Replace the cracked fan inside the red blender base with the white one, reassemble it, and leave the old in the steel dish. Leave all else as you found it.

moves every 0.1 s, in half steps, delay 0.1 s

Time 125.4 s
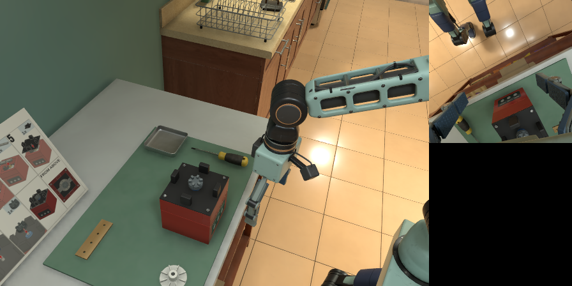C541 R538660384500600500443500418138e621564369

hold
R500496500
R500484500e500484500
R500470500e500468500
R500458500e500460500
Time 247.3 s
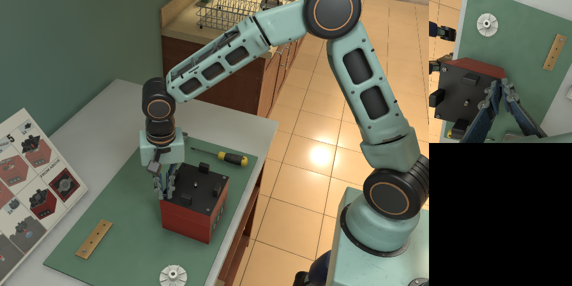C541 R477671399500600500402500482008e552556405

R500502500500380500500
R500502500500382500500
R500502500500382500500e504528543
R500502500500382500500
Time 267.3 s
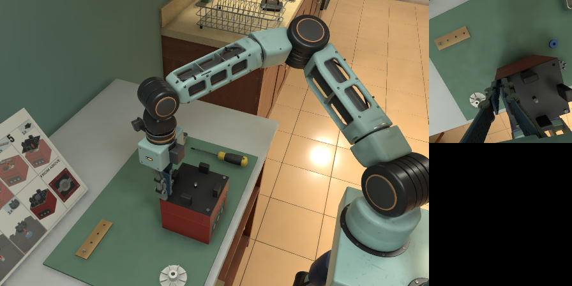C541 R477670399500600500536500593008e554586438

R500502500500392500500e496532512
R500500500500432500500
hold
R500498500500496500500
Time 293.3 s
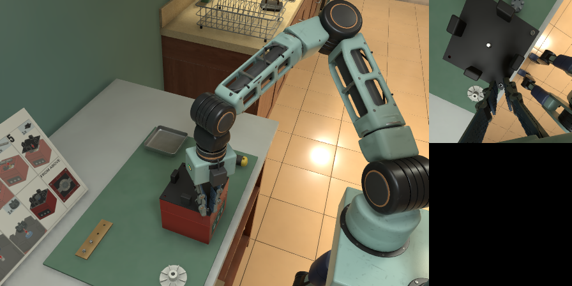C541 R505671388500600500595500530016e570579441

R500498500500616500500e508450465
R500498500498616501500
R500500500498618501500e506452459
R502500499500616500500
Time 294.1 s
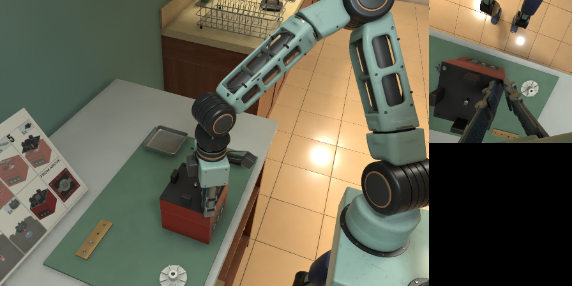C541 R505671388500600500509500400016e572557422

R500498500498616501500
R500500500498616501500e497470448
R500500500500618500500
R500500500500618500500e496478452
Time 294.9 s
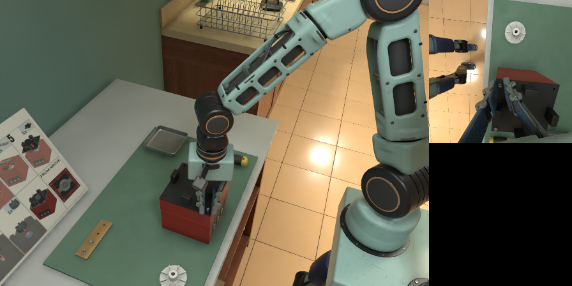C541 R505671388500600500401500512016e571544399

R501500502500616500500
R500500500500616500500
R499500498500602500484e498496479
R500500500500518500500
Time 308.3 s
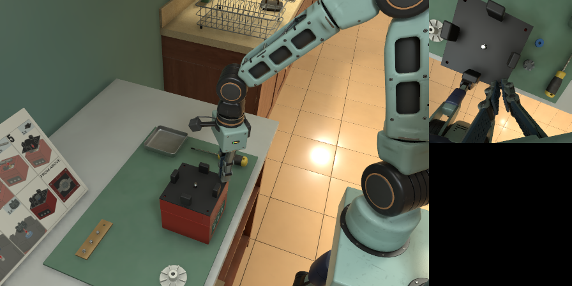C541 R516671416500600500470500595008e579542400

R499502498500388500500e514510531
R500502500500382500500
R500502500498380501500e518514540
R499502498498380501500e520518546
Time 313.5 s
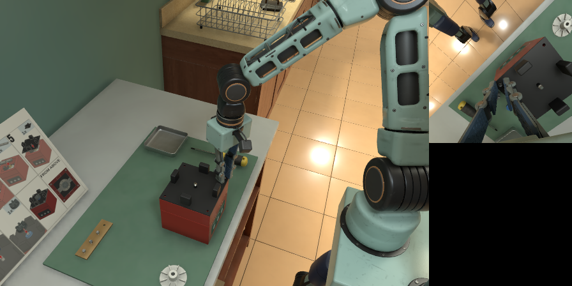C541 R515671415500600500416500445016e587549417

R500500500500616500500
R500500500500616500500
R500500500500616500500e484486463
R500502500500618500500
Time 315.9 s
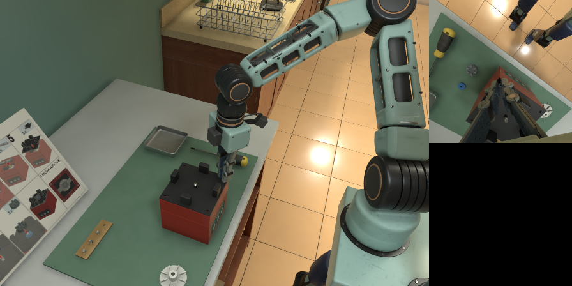C541 R516671415500600500559500419008e593567438

R500500500500384500500e504554537
R499500498500384500500
R500500500500384500500e502552532
R500500500500384500500
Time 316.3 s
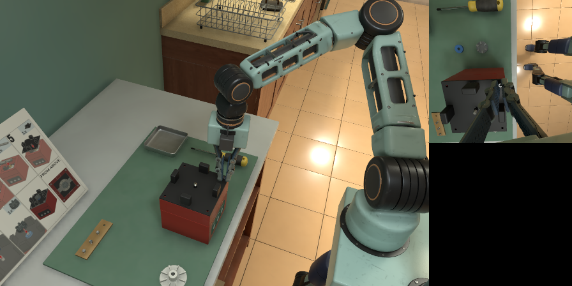C541 R515671415500600500600500496008e594578446

R500500500500384500500e499548524
R500500500500382500500
R500500500500384500500e499548520
R500500500500382500500
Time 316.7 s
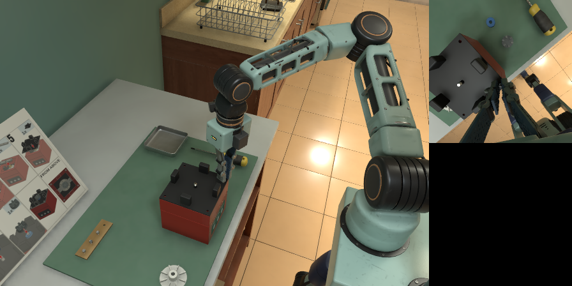C541 R515671415500600500566500575008e594589451

R500500500500382500500e496546517
R500500500500392500500
R500500500500432500500
hold
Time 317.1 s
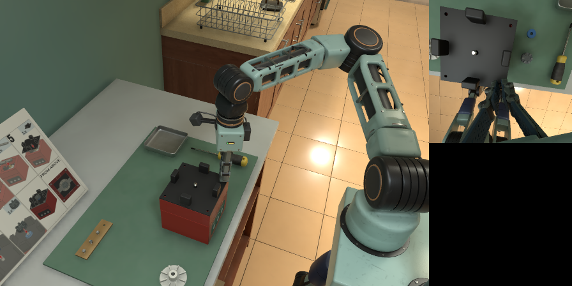C541 R515671415500600500486500599007e593599455

hold
hold
R500500500500550500510e500486496
R500498500498598501508
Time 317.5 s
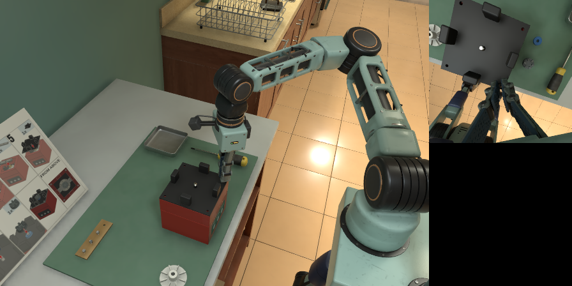C541 R515671415500600500476500597007e593599455

R500498500498616501500e505460485
R500500500500618500500
R500500500500618500500e502458482
R500500500500616500500
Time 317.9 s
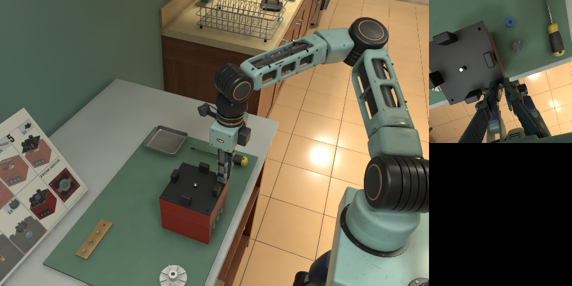C541 R515671415500600500544500590016e594591452

R500500500498618501500
R500500500500618500500e501452474
R500500500500618500500
R500500500500616500500e499452470
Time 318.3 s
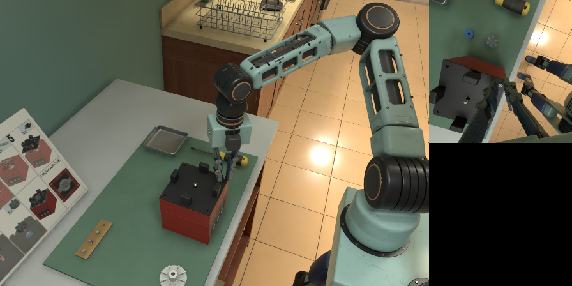C541 R515671415500600500599500512016e594581447

R502498499498616501500
R499500498498616501500e495450465
R500500500500618500500
R500500500500618500500e490450457
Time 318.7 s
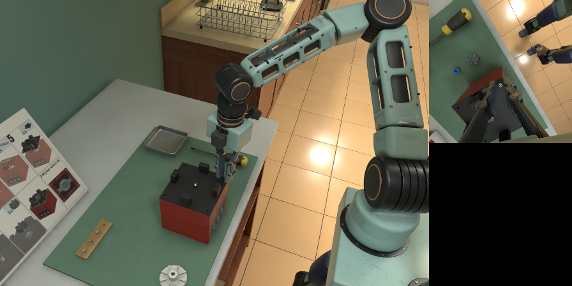C541 R516671415500600500572500430016e594569440

R500500500500616500500
R501500502500618500500e487456451
R500498500500616500500
R500498500498616501500
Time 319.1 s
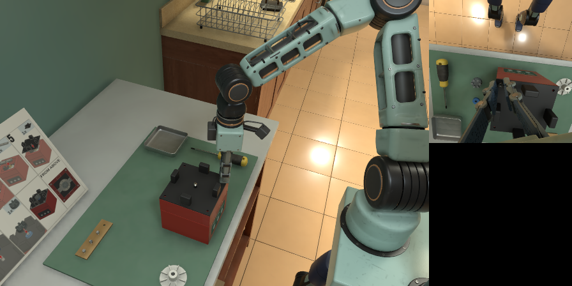C541 R516671415500600501490501400016e591559429

R500500500498618501500e484462448
R500500500500616500500
R500500500500616500500e480470450
R499500498500616500500
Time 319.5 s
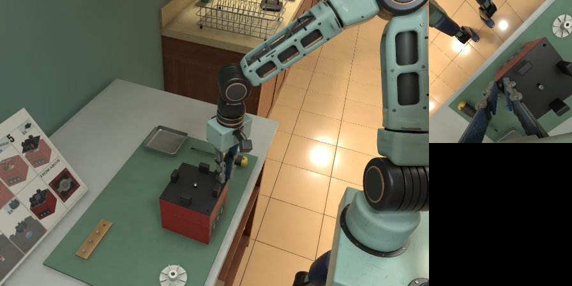C541 R516671415500600500423500436016e587550417

R500500500500618500500e483478455
R500500500500618500500
R503500501500616500500
R500500500500618500500e484488465
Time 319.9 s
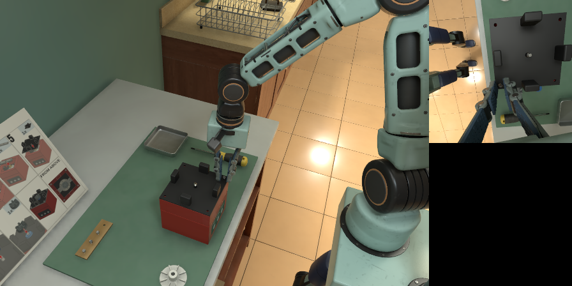C541 R516671415500600500405500530016e583545407

R500500500500616500500
R501500502500600500484
R500500500500516500500
R500500500500430500500e511506522
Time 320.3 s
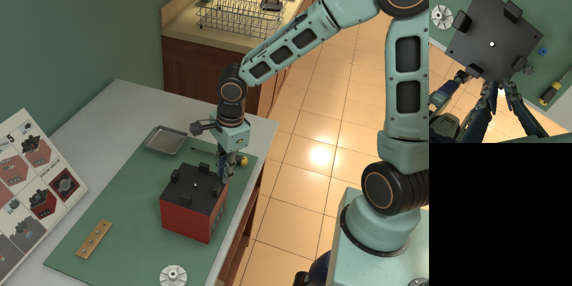C541 R516671416500600500459500591014e579542400

R500500500500390500500
R500500500500384500500e516512537
R500500500500382500500
R500500500500382500500e519518544
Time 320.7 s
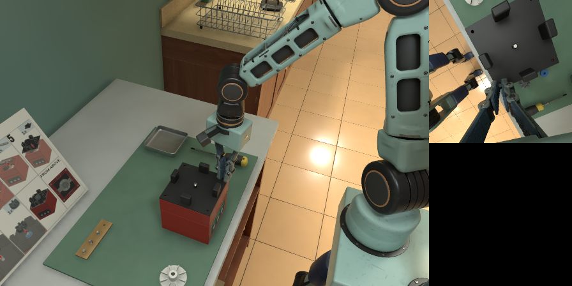C541 R516671415500600500411500545008e582544405

R500500500500384500500
R500500500498384501500e520526552
R500500500500384500500
R500500500500384500500e520536557
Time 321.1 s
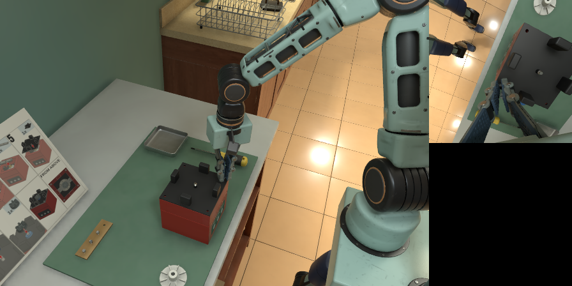C541 R516671415500600500405500468008e586549415

R500500500500382500500
R500500500497384499500e519544559
R500500500499384498500
R500500500500384500500e515550554
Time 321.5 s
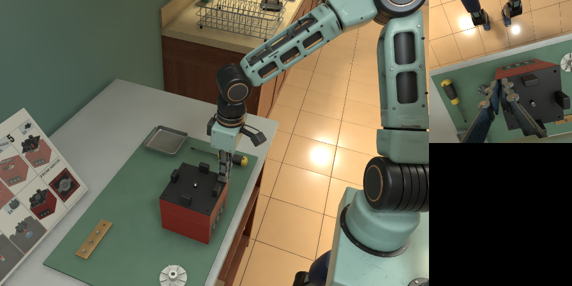C541 R515671415500600500475500403008e590557427

R500500500500384500500
R500500500498382501500e513554549
R500500500498384501500
R500500500500384500500e507554540
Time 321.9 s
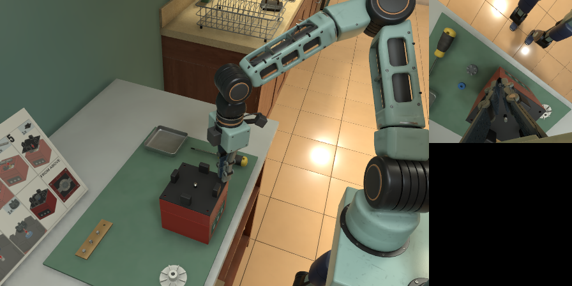C541 R515671415500600500560500420008e593568438

R500500500500384500500
R500500500500384500500e505552535
R500500500500382500500
R500500500500384500500e503550529
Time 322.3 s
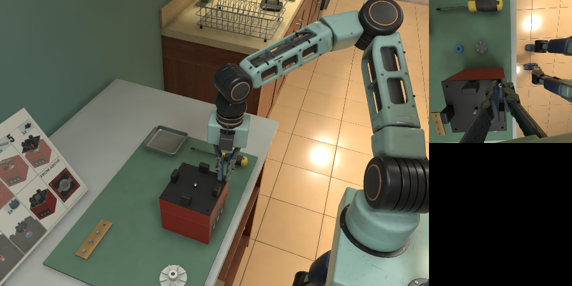C541 R515671415500600500600500496008e594579446

R500500500498384501500
R500500500498382501500
R500500500500384500500e497546520
R500500500501382502500
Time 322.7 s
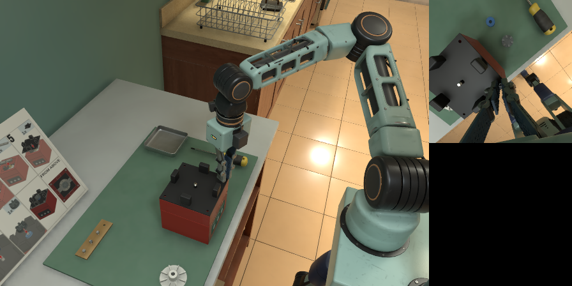C541 R515671415500600500567500575008e594589452

R500500500500384500500e498544516
R500500500500392500500
R500500500500432500500
R500500500498476501500
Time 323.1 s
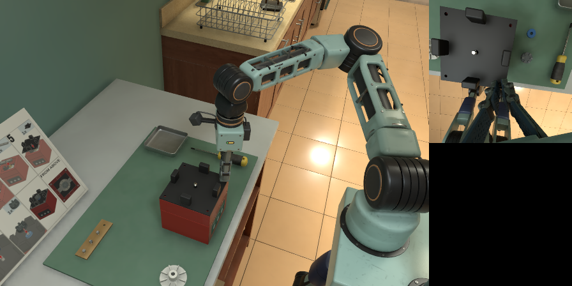C541 R515671415500600500486500599008e593599455

hold
hold
R500500500500550500510e500486496
R500500500500600500508
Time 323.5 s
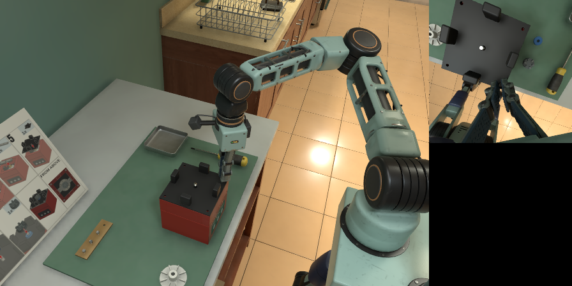C541 R515671415500600500475500597008e593600455

R500502500500616500500e503460486
R500500500500616500500
R499500498500618500500e504454481
R500500500500618500500
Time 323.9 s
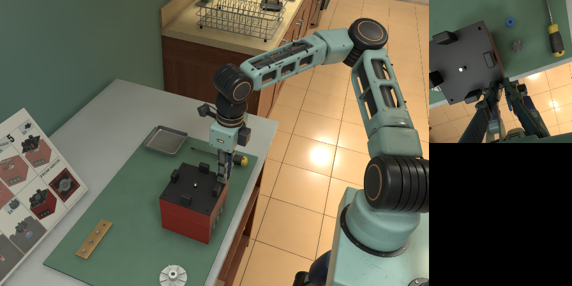C541 R515671415500600500543500590016e594591452

R500500500500618500500e503456480
R500498500500616500500
R500498500500616500500e501454474
R500500500500616500500
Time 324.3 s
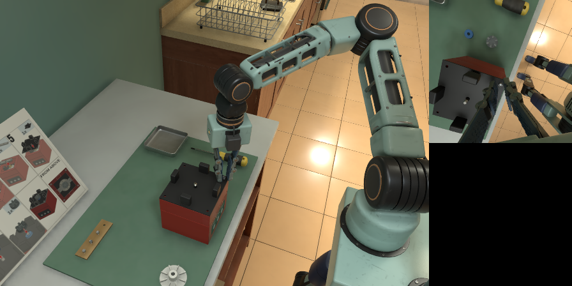C541 R515671415500600500599500511016e594581447

R500500500498618501500
R500500500498618501500e497450465
R500500500500618500500
R500500500500616500500e490452459
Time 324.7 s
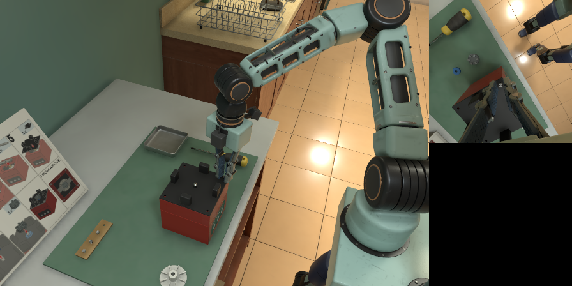C541 R515671415500600500571500430016e593570440

R500500500500616500500
R503500501500616500500e490454452
R500498500500616500500
R499500498498618501500e484458448
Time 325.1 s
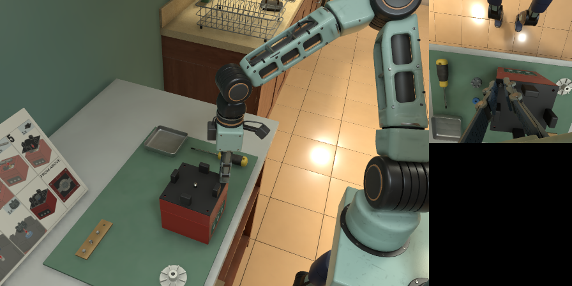C541 R516671415500600500491500400016e591559430

R500500500500616500500
R500500500500616500500e482466447
R500498500500616500500
R501500502500616500500e483474451
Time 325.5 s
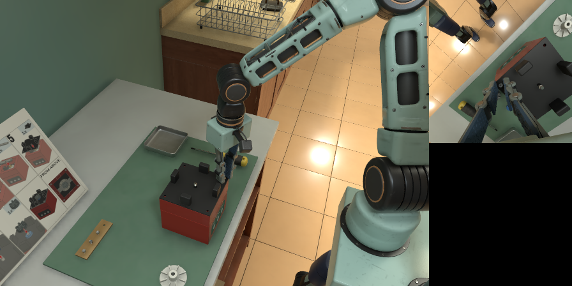C541 R515671415500600500417500445016e587550418

R500500500500616500500
R500500500500616500500e484482459
R500500500500616500500
R500500500500616500500
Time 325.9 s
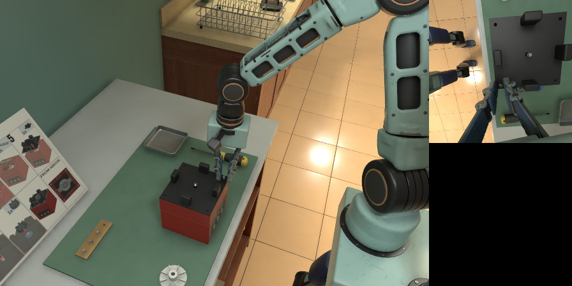C541 R516671415500600500405500530016e583545407

R500500500500616500500e486488469
R500500500500600500484
R500500500500520500500
R500498500500430500500e511506517
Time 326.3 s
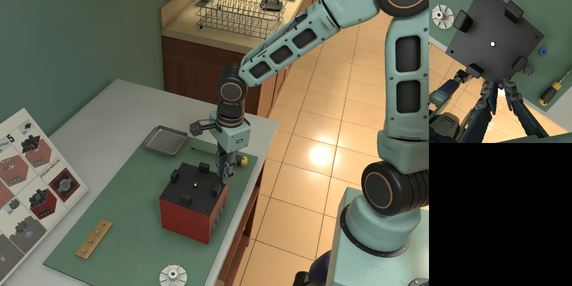C541 R516671415500600500458500591015e579543401

R500498500500388500500
R500498500500382500500e518512536
R500500500500384500500
R500500500500384500500e519516544
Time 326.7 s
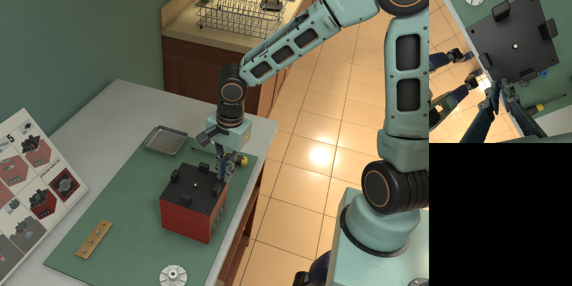C541 R516671415500600500416500554008e582545406

R500498500498382501500
R500498500498384501500e522526551
R500500500500382500500
R500502500500382500500e519536555
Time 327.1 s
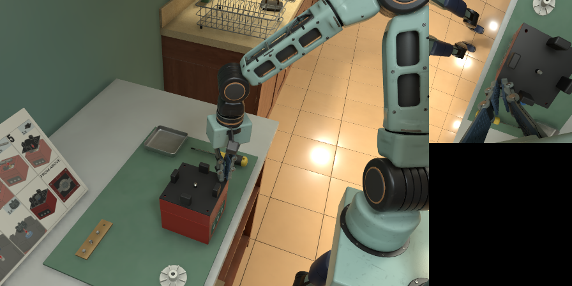C541 R515670415500600500405500469008e586549416

R500502500500386500500
R500500500500386500500e517542555
R499500498500384500500
R500500500500382500500e515550554
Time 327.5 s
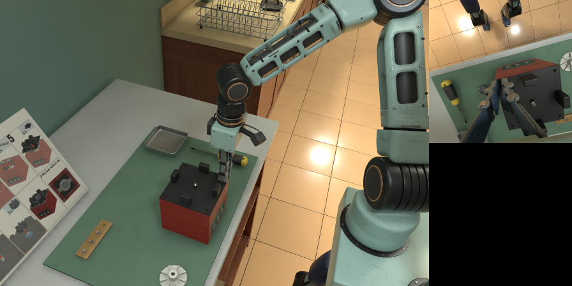C541 R515671415500600500474500403008e591557428

R500500500500384500500
R500500500500384500500e509552546
R500500500500382500500
R500502500500384500500e504552539
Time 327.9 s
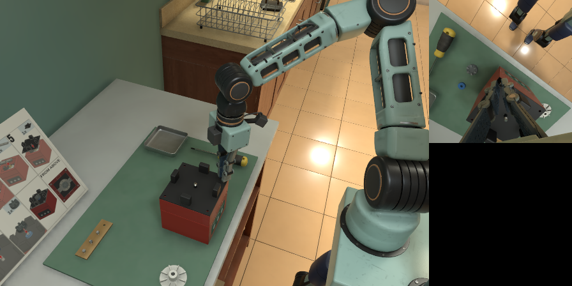C541 R515670415500600500560500420008e593568439

R500502500502384499500
R500500500503384501500e502552533
R499500498500382500500
R500500500500382500500
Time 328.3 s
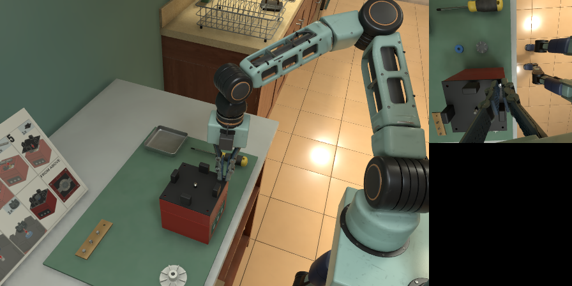C541 R515670415500600500600500495008e594579447

R500500500500384500500e499550524
R500500500500382500500
R500502500500382500500
R500500500500384500500e496544517
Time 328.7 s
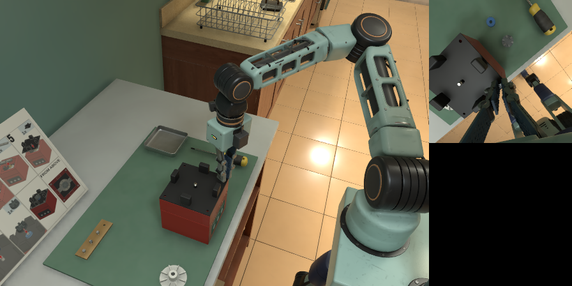C541 R515670415500600500566500575008e594590452

R500500500500384500500
R500500500500390500500e494540513
R500500500500432500500
R500500500500476500500
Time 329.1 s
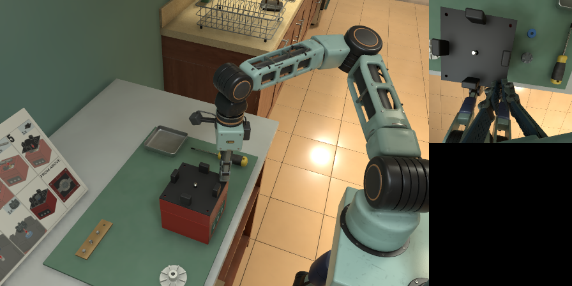C541 R515670415500600500486500599008e593599455

R500498500
R500496500
hold
hold
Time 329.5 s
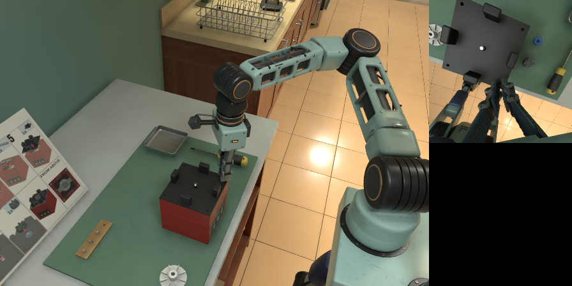C541 R515670415500600500475500597008e593600455

hold
R490476495500520500500
R471452492500544500500
R438448485502574499500e443448475
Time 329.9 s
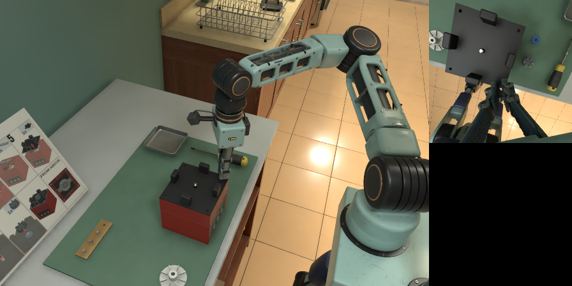C541 R514666415500600500486500599008e592598455

R406456479500598500500e413446465
R389468474500610500500e402448457
R387480473501612502500e401458450
R385492474501612502500e402470446
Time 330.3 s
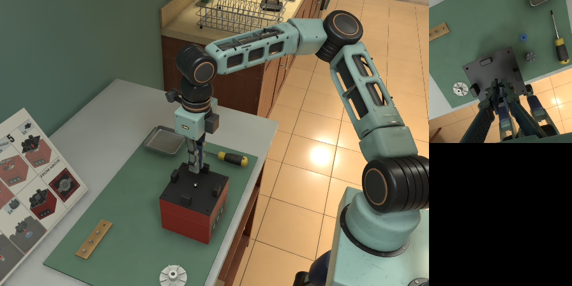C541 R493658410501600499557500582008e575587447

R385502474501612502500e403484443
R385512474501612502500e404496441
R387522473501610502500e403508439
R387534475503598503500e405524438
